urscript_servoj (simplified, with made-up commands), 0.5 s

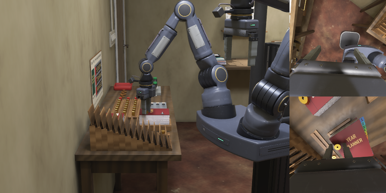R joints -9 19 -34 120 -12 36 38, 351 -336 99, 0 0 -100, -79 -62 0, 32. L joints 19 -11 18 84 -17 105 -6, 303 326 443, 0 0 -100, 0 -100 0, 110. Torso joints 568. Base. Camera 981 1258 619, -35 -90 -25, -93 37 -1
right: servoj([-0.1558, 0.3399, -0.6009, 2.0977, -0.2175, 0.6330, 0.6659])
right: rq_move(180)
left: servoj([0.3304, -0.1839, 0.3153, 1.4706, -0.3026, 1.8286, -0.1003])
left: rq_move(0)
set_torso([0.568])
set_base([0.000, 0.000, 0.0000])

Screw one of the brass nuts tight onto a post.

right: servoj([0.0138, 0.3140, -0.3993, 2.0934, -0.3386, 0.6553, -0.0974])
right: rq_move(254)
set_base([0.000, 0.000, 0.0001])
